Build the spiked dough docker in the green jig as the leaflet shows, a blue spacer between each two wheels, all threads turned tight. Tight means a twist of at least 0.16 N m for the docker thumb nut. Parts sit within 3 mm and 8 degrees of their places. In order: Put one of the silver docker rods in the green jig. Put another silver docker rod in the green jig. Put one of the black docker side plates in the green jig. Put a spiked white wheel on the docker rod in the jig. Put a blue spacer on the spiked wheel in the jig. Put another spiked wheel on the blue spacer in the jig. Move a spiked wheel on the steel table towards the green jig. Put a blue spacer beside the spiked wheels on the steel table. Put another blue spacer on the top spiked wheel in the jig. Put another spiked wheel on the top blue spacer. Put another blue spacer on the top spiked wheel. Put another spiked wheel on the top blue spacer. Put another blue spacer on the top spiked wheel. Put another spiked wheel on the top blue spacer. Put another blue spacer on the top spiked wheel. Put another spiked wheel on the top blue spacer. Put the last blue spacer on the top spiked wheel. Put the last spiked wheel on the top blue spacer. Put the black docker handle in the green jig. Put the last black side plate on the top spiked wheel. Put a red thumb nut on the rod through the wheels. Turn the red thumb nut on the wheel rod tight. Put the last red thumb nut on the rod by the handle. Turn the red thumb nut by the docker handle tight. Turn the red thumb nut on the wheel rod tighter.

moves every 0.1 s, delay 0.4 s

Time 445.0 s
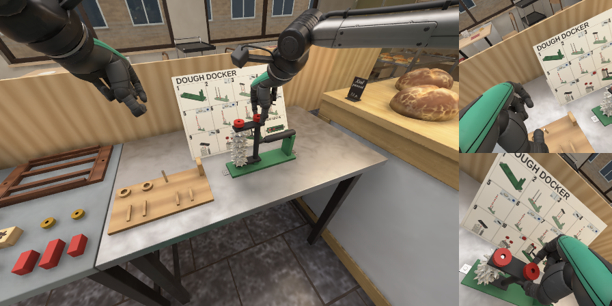C540 R519556360500600500475500597020t512524624i519572625m507544569r490542562l479541557e581507272 L455535331524597509535500406025t516481606i516425608m507456574r490460566l479460559e382521266 E510524

Rt507510499i494490498
Rt508506500
Rt508505500i495494499
Rt509504499i495494498
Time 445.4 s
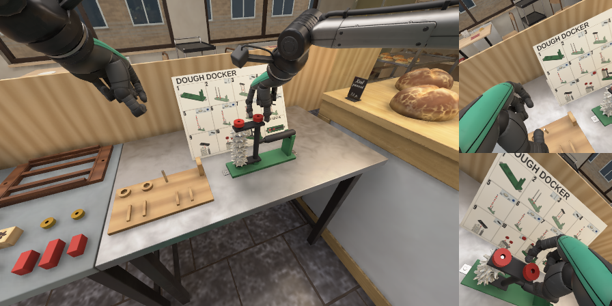C540 R519556360500600500475500597006t499533623i532563624m507544569r490542562l479541557e581507272 L455535331524597509535500406025t516481606i516425608m507456574r490460566l479460559e382521266 E510524

Rt510504499i494494498
Rt511505498i493494497
Rt511506498i492494497
Rt511507497i493493497
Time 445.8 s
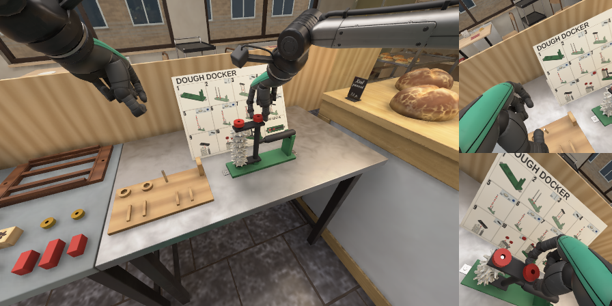C540 R519556360500600500475500597005t502534624i529563625m507544569r490542562l479541557e581507272 L455535331524597509535500406025t516481606i516425608m507456574r490460566l479460559e382521266 E510524

Rt510509497i494492498
Rt509510497i496492498
Rt504500500i497502500
Rt502496500i499504500
